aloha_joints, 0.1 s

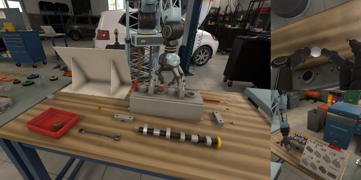R joints 9 36 11 129 -25 17 -21, 551 0 70, 1 -1 -100, 71 71 0, 26, tips 0 -26 175, 30 95 176, 0 23 177, -30 94 176. Torso joints 578. Base. Camera 1221 -312 394, -87 16 -47, 18 98 0
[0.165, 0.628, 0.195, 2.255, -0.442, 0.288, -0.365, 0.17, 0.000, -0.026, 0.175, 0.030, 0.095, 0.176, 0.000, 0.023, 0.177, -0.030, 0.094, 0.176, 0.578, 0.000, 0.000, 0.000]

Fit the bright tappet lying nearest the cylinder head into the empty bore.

[0.204, 0.572, 0.240, 2.259, -0.415, 0.344, -0.391, 0.07, 0.000, -0.006, 0.168, 0.030, 0.095, 0.176, 0.000, -0.007, 0.164, -0.030, 0.094, 0.176, 0.578, 0.000, 0.000, 0.000]
